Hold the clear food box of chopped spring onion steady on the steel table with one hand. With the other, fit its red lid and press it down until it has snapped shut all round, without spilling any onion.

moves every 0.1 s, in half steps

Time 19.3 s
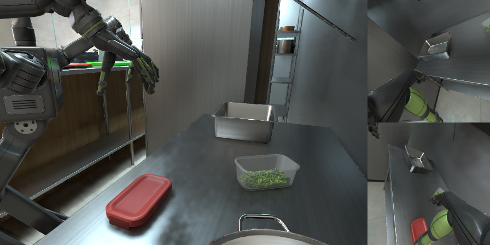C516 R464518387499600500593501538096t515488623i521606624m504606625r487607622l472604602e381483334 L459521476499600500407499463096t515512623i521394624m504394625r487393622l472396602e405468538

R498498502 L498498502
hold
Li501500500r500511501l500502501
Li502500500m501500500r500542494l502524507
Li502500500m502500500r502563467l506554496
Lr503549448l507560468
Lr502521458l505536455
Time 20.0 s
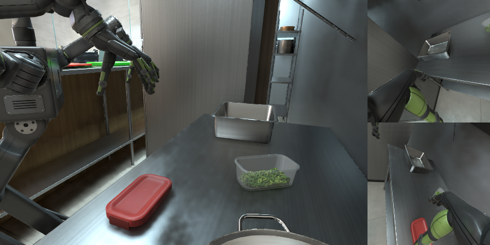C516 R464518387499600500593501538096t515488623i521606624m504606625r487607622l472604602e381483334 L459521476499600500407499463096t515512623i523395624m506394625r489458589l477452596e405468538

Ll501510466
Ll500499485
Lr500500498
Rt500499499i500502499 Lr500500498l500499497
Rt500492497i500509496m500505498r500503499 Lr500500498
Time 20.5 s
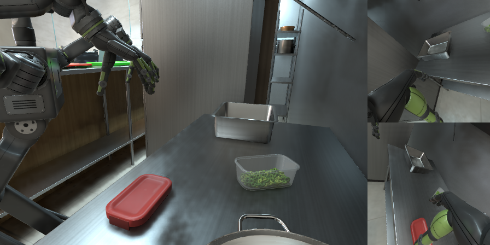C516 R464518387499600500593501538096t515488623i521606624m504606625r487607622l472604602e381483334 L459521476499600500407499463096t515512623i523394624m506394625r490461569l478461561e405468538

Rt498485492i500517490m500513492r500510495l499505497 Lr500500498
Rt499481487i500521485m500518487r500513492l499511492 Ll501500500
Rt499484487i500514488m500517486r500519485l498517485 Lr500499499
Rt501490491i500509490m500512491l499513488 Lr500499499
Rr500509492
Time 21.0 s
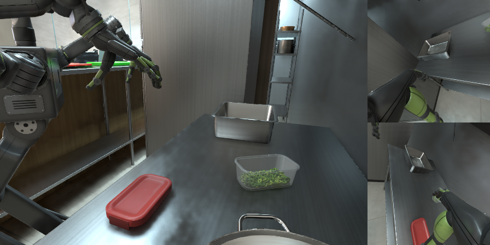C516 R464518387499600500593501538096t514467610i521625611m504627611r487625610l470618591e381483334 L459521476499600500407499463096t515512623i523394624m506394625r490460567l479461560e405468538

Rl499505494
Rt501501501i500499501m500498501r500500501l500501498
R500498502500502500500t500509508i500488510m500487510r500489510l502489511
R506500501500506498500t500512510r500488510l502491510
R516502499502512498500t500512508i500487509m500488509r500486509l502491508
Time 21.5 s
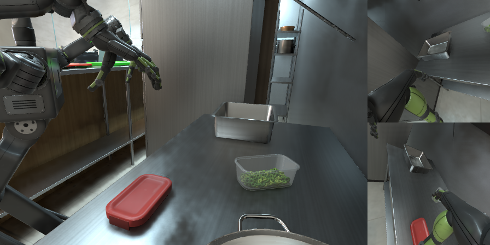C516 R465518387499600500593500536096t515471614i521620615m504620617r487622613l471616594e382483335 L459521476499600500407499463096t515512623i523394624m506394625r490460567l479461560e405468538

R526504498504520498500t500508504i500494504m500495503r500493504l501495504
R538508497506526497500i500496503m500496503r500496503
R551512497507532495500t500503502r500499501
R558514497509536495500t500500501i500496502m500497501
R564516498509538495500t500511503i500489503m500494501
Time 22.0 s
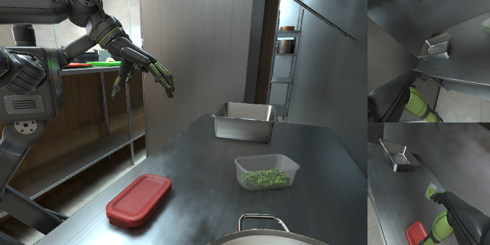C516 R475521386502600505599497514096t515480619i521613620m504614622r487614618l473609599e389480336 L459521476499600500407499463096t515512623i523394624m506394625r490460567l479461560e405468538

R569518496509538493500t500499499i500500499m500500499
R569520496509538493500t500499499i500504498m500502499l499502498
R569520496509538495500t500496499m500503500
R567518496507538495500i500502500l499503498
R565518496507536495500l499502498
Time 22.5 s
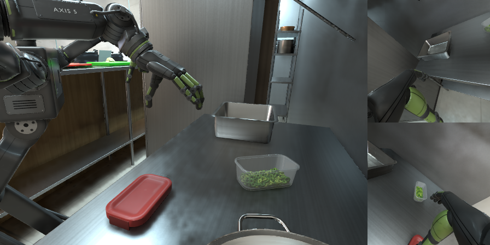C516 R496527385510599511597493475096t515481619i521613620m504613622r487614618l472609599e407484338 L459521476499600500407499463096t515512623i523394624m506394625r490460567l479461560e405468538

R565520496509536495500l499502498e558506519
R563522496509536495500e553472533
R564522498507538495500l500501500e554454545
R564524500507538493500
R564526500509536493500
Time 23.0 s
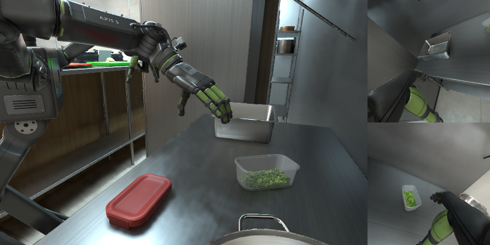C516 R515534383519597512581492442096t515481619i521613620m504613622r487614618l471612597e423478348 L459521476499600500407499463096t515512623i523394624m506394625r490460567l479461560e405468538

R564528498509536495500
R564530498509538495500
R562532500509538495500
R560532499509536495500
R554534499509538495500
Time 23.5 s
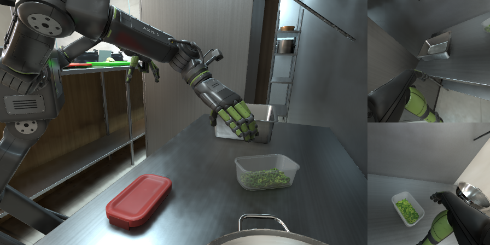C516 R533543382527596512556494418096t515481619i521613620m504613622r487614618l472611598e440475365 L459521476499600500407499463096t515512623i523394624m506394625r490460567l479461560e405468538

R546532500509538495500
R538530501507536495500
R530530501507532495500
R520526502507528495500
R512522501504524496500
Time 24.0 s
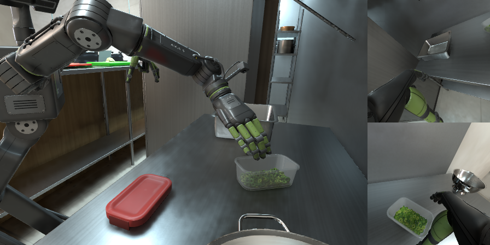C516 R544552382534593509527499404096t515481619i521613620m504613622r487614618l472611598e451481379 L459521476499600500407499463096t515512623i523394624m506394625r490460567l479461560e405468538

R508516503502518496500
R502510502502510498500
R498504502
R498498500500502500500
hold
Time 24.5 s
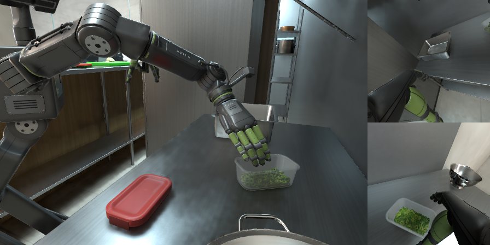C516 R546555382536593507519500402096t515481619i521613620m504613622r487614618l472611598e454484382 L459521476499600500407499463096t515512623i523394624m506394625r490460567l479461560e405468538

hold
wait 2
R496496502
R494494503
hold
R494494501
